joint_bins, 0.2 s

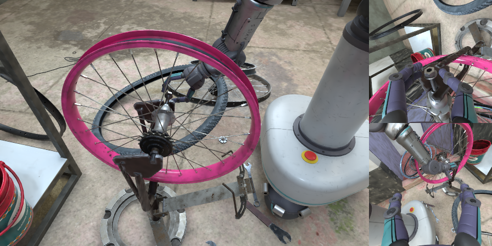R joints 132 54 25 125 23 -21 -16, 301 -89 674, 18 87 -47, 93 -31 -22, 83, tips 0 -50 96, 8 49 97, -8 49 97. L joints 91 -8 11 74 37 42 -50, 471 124 473, 76 18 -62, -64 30 -71, 25, tips 0 18 96, 8 -17 97, -8 -18 97. Torso joints 20. Camera 360 595 877, 11 -68 -73, -99 -15 -1

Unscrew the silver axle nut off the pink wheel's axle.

129 128 127 128 128 128 129 255 128 128 128 128 128 128 128 128 128 138 123 120 116 200 85 65 76 128 128 128 128 128 128 128 128 128 127
